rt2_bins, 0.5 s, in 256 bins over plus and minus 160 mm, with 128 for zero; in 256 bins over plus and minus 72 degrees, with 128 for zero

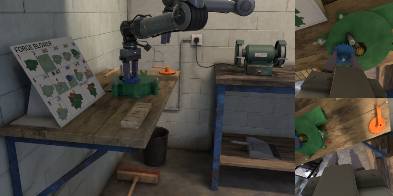R 262 -244 1069, 12 -1 -99, -8 -100 0, 40. L 349 33 939, 0 -1 -100, -33 -94 0, 44. Base. Camera -130 1231 1217, 30 -91 -29, -95 -32 0

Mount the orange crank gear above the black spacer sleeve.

0 140 76 95 128 132 131 146 124 137 162 128 128 131 135 128 128 128
